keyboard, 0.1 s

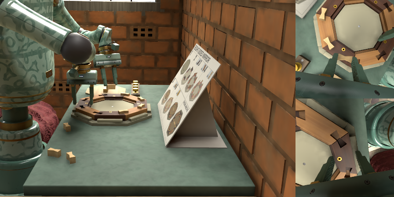R -245 420 1309, 0 100 0, -100 0 -3, 54. L -150 377 1439, 18 90 -39, -91 1 -41, 34. Base. Camera 1284, 1 29 96, 100 -2 0

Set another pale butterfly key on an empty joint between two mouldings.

R> a1 r3 s5 q2 L> a5 f2 s2 x10
